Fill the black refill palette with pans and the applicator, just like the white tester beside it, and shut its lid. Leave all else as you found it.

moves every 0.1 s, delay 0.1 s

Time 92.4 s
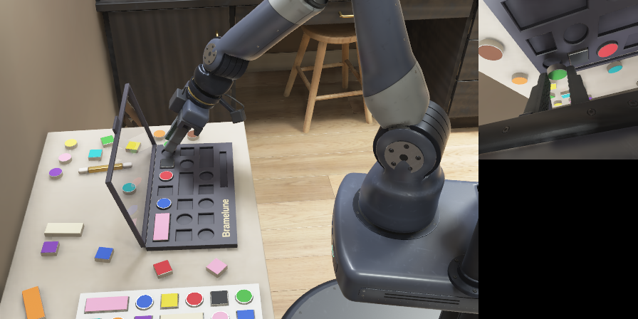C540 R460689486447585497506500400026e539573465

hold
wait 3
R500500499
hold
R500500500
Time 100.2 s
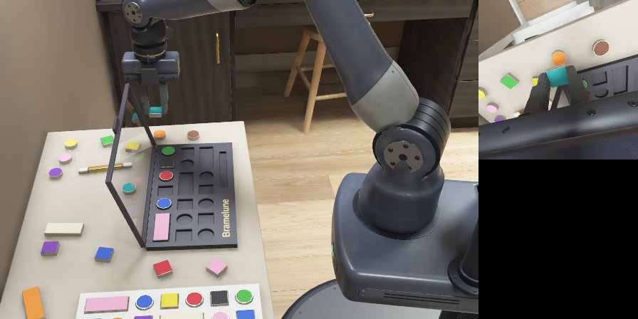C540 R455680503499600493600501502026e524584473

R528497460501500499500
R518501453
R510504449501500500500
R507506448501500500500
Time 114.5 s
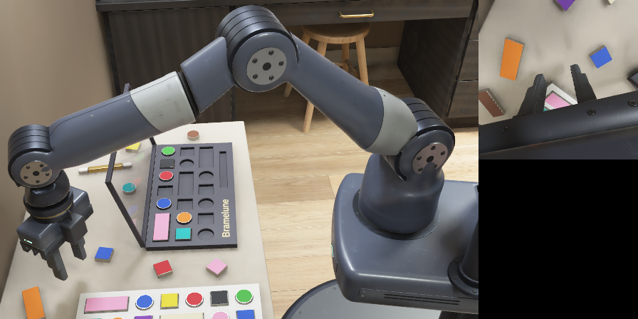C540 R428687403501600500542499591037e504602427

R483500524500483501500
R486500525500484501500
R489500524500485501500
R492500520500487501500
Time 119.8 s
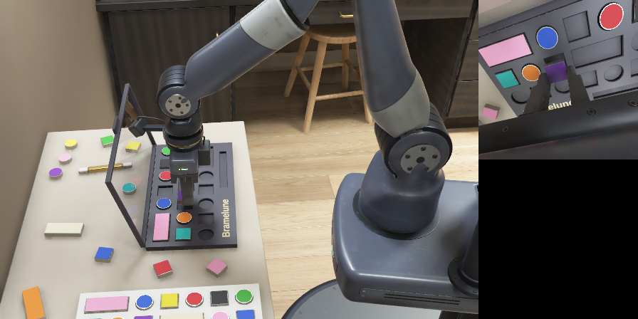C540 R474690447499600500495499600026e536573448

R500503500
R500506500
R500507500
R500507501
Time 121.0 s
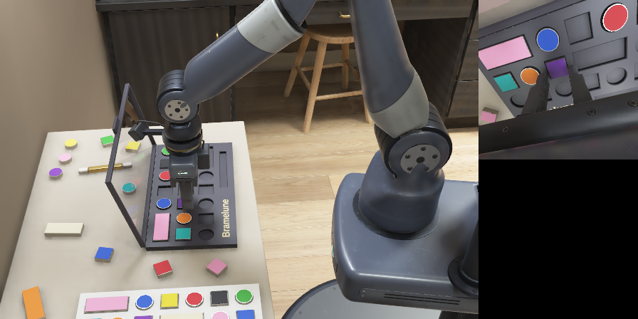C540 R473691446500600500495499600030e534574448

R501487463500502498500
R499489452500502497500
R497491447500502496500
R493493447499502496500
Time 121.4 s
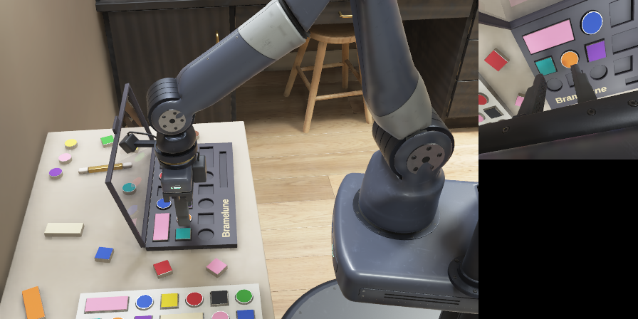C540 R473686428503600501498499600037e536574442

R486494449499502497500
R479494452500502497500
R471495458500503496500
R462496465499503495500
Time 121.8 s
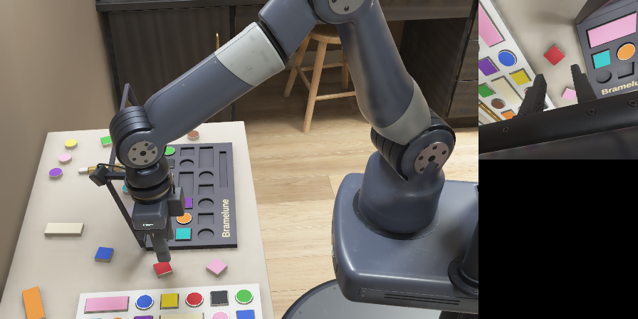C540 R466683406509600501501499600037e529578432

R455499478499503495500
R450501490499503495500
R453504509499503496500
R460507525499503496500
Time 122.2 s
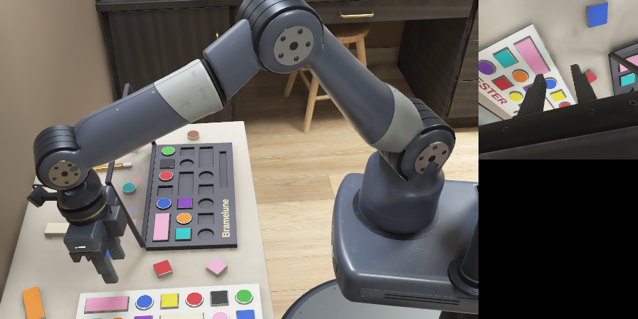C540 R446683398517599500506499600037e512593425

R477508535499503497500
R491507538499503498500
R499504532
R502502521500501500500
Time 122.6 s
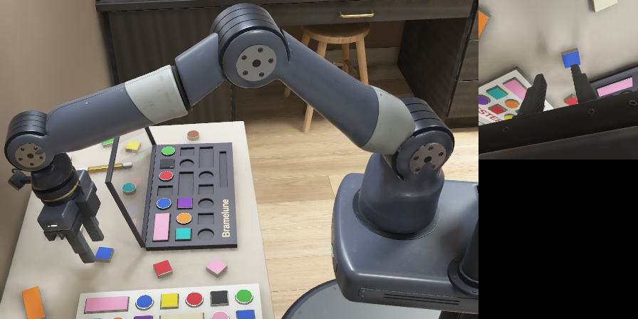C540 R437687412522598498510500599037e502602431

R502500511500501500500
hold
hold
hold
hold
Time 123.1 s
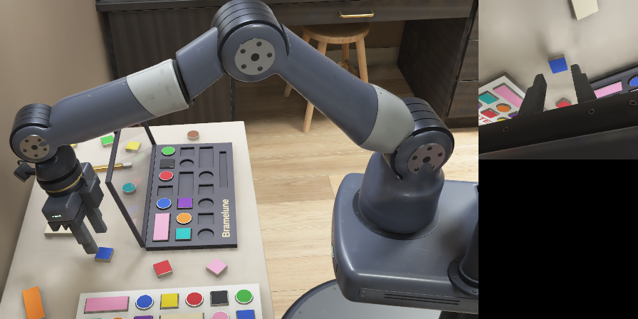C540 R437687416522598498511500599037e502601434

R504507500
R506514500500501500500
R505516500
R504514501500501500500
R504510501
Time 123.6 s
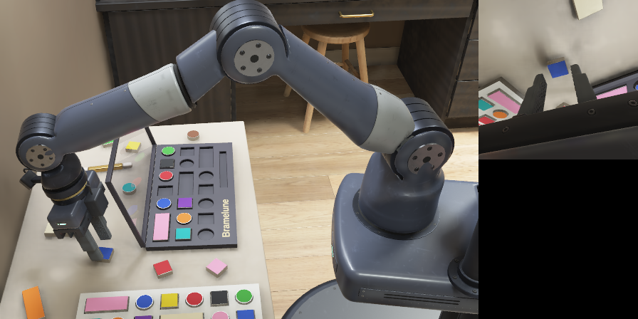C540 R438693416522598498512500599037e502602434

R503506501
hold
hold
R501499500500500500485
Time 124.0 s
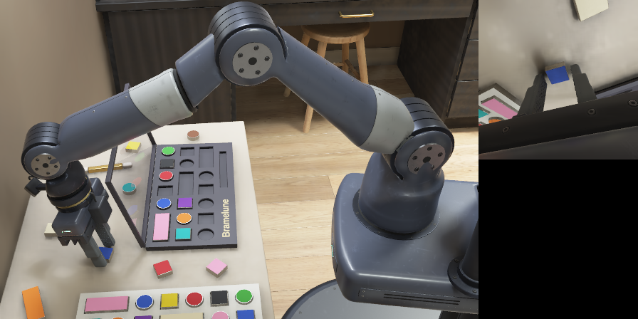C540 R439696416522598498513500599037e501602434

hold
hold
hold
R501498501
R500493501
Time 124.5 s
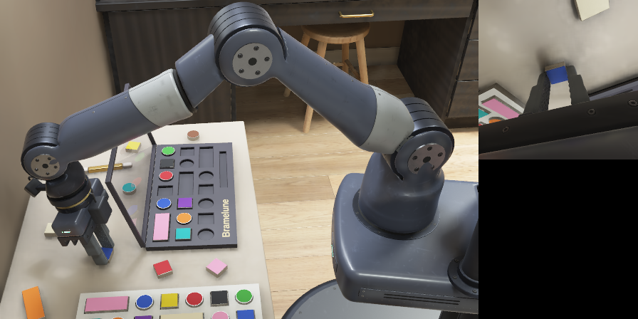C540 R439696416522597498513500599026e501603433

R498486501500500501495
R496479498500499500500
R495473494
R497464486500498499500
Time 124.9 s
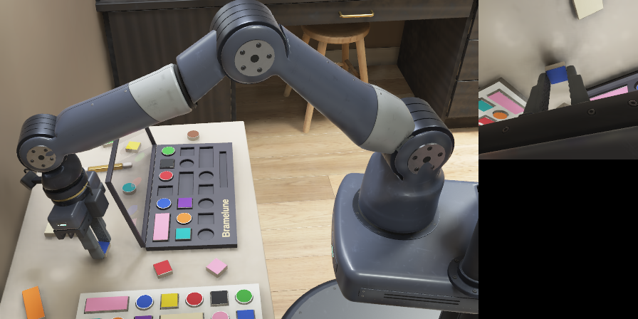C540 R438691416522598498512499599026e502602433

R502457479500496499500
R514459473500495499500
R527467473500496500500
R540478478499497501500
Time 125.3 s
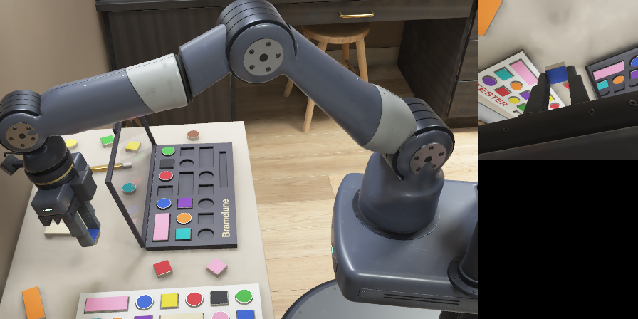C540 R439674407523597499507499600026e505598430

R548488488499497501500
R548497505500497501500
R544503521500498501500
R533507536500498501500
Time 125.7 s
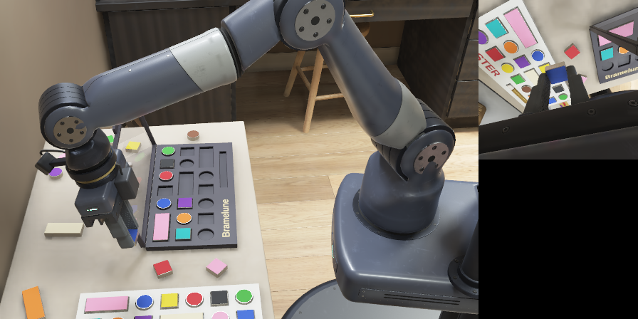C540 R459668402521598500502500600026e521584430

R523509546500498500500
R514510551
R509511553500499500500
R505511553501498500500
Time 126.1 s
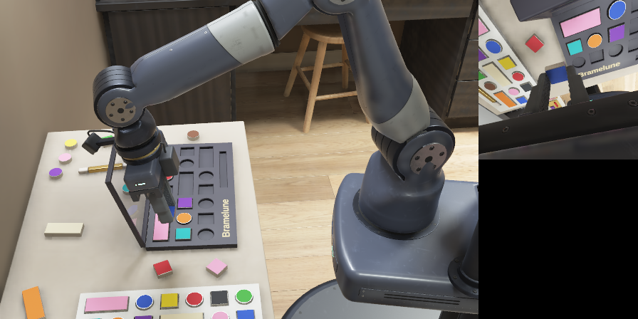C540 R469672421521598500500500600026e530577438

R503512553
R502513552500499500500
R502514553500499500500
R502514552
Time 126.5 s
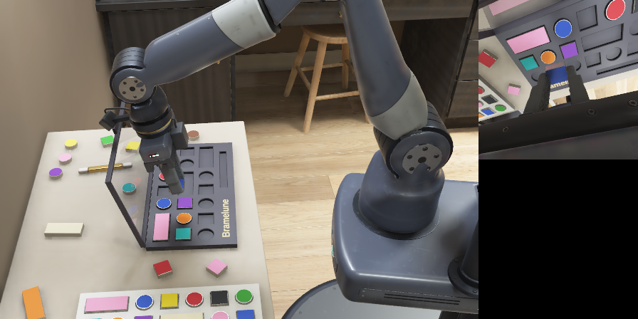C540 R470678444521598500498500600026e530576447

R501514552501499500500
R501513552
R501513552500499500500
R501512546500499500500
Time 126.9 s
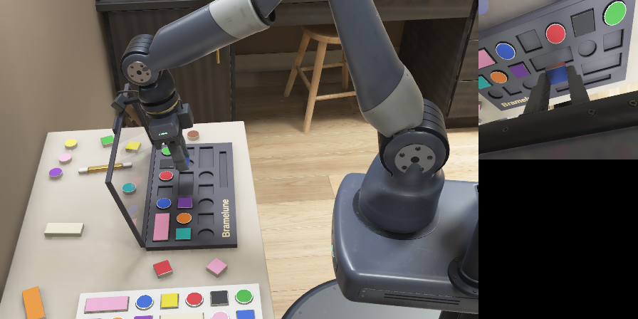C540 R471684467521598501497500600026e527579456

R501510539501499499500
R501507529
R500505520
R501503510
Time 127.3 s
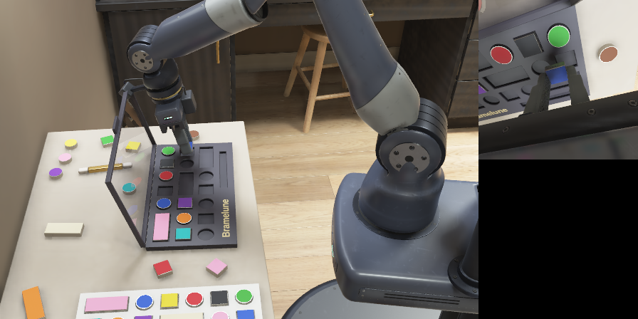C540 R471689484522597501496500600026e523582464

R501501503
hold
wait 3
R500499499
hold
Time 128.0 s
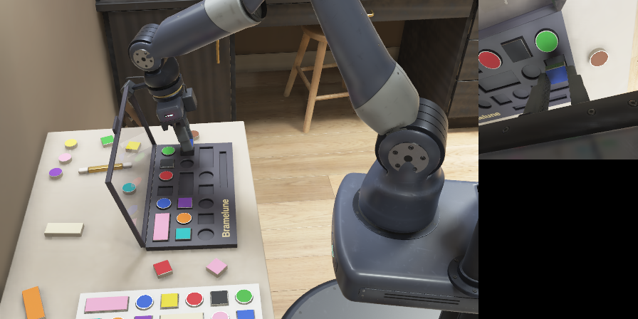C540 R471690487522597502496499600026e522583465

hold
hold
R501503500
R501506500
R501507500
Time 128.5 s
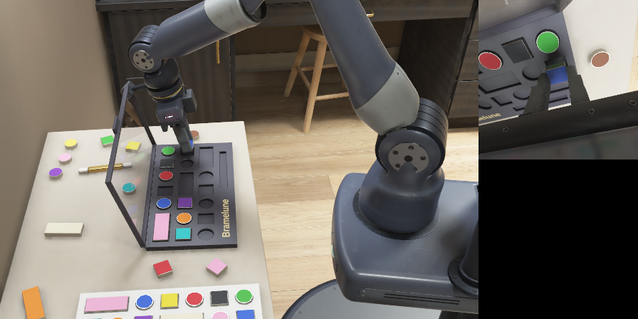C540 R470691487522597502496499600026e522583465

R501506500
R501505500
R501504500500499500510
R501502500500499500504
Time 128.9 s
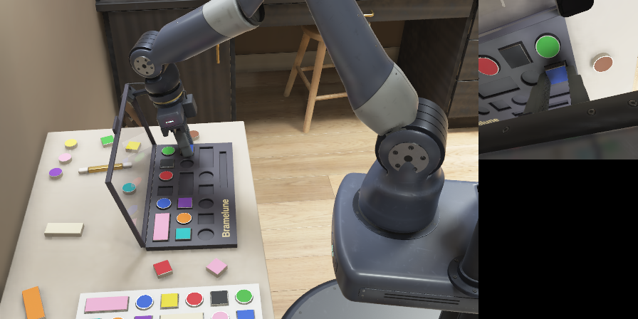C540 R471694487522597502495499600026e521584465

R501500500
R501494500
R500487500
R499478499500499501500
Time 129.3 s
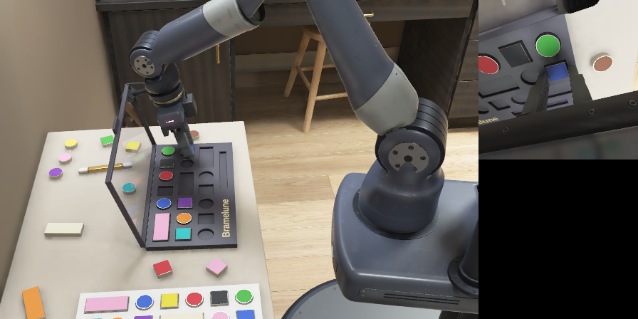C540 R471692487522597502495499600030e521584465

R497470497500497501540
R493461493500494501540
R489454489500492501540
R486451487499489501536
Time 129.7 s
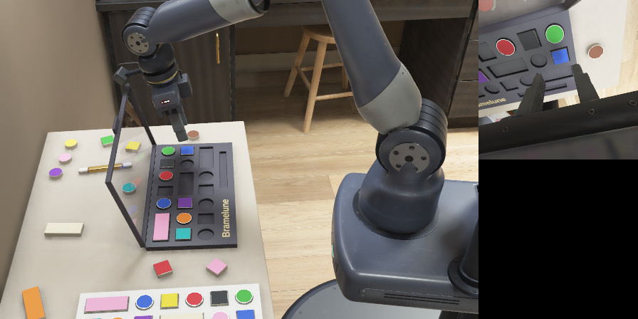C540 R468678484521598503488499599045e526580463

R483453485499486502500
R481457482499485502500
R479461480499484502500
R477467479499483502500
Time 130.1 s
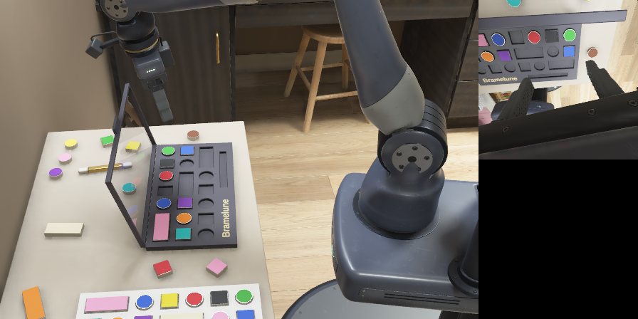C540 R460658477517598506468500595077e530577458

R476473478499482503500
R475481477499482503500
R474486477499483502500
R474491476498483502500
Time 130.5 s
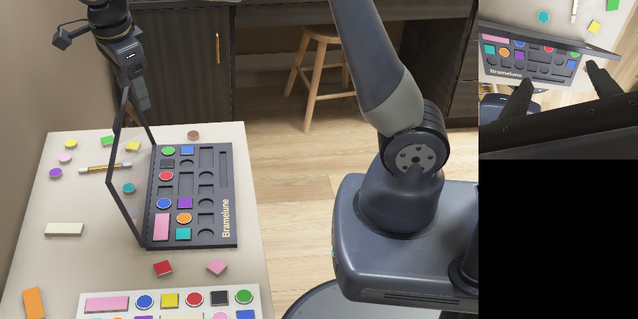C540 R449647467511599509443499582077e527578454

R474495476498482502500
R475500477498482502500
R474505476498482502500
R475510476498483502500
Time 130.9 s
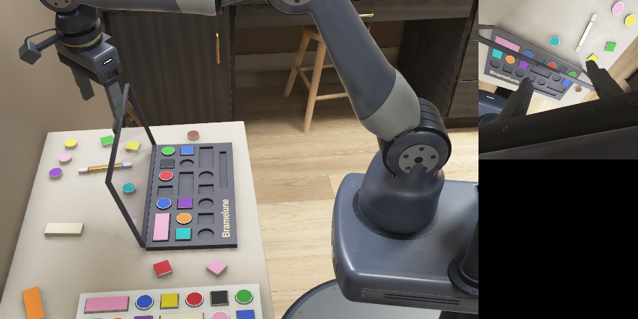C540 R438646456507599509423500564077e519583450

R476515477498483502500
R478520478497483502500
R479525478497482502500
R481531478497482502500
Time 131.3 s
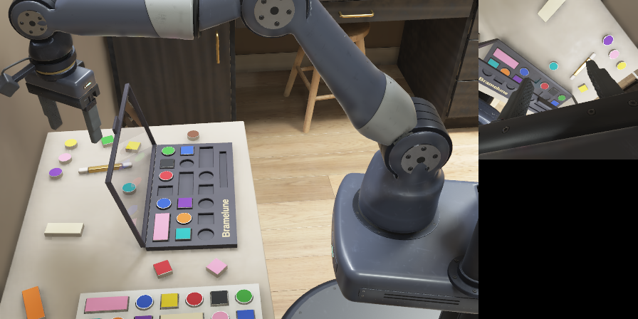C540 R427654445502600506409500542077e511590446

R483537480497483502500
R487543482497484501500
R491545483498485501500
R494543486498487501500
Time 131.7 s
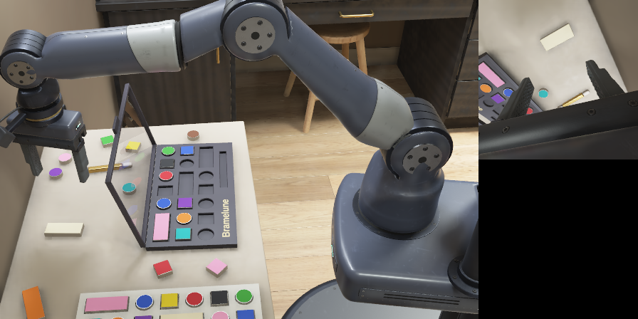C540 R420671436500600503401499517077e504598443

R496538488498490501500
R497528492499492500500
R498518494499494500500
R499507498
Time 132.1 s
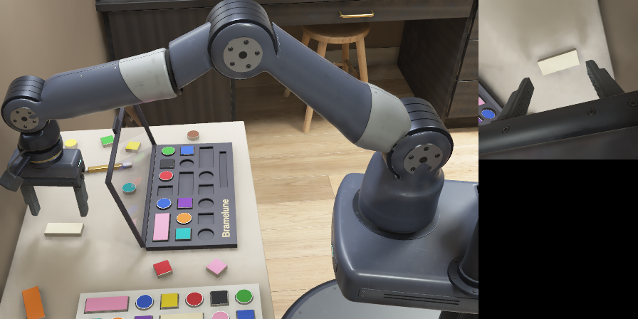C540 R418686431500600501400500502077e499604440

R501502500
hold
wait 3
R501498501
hold
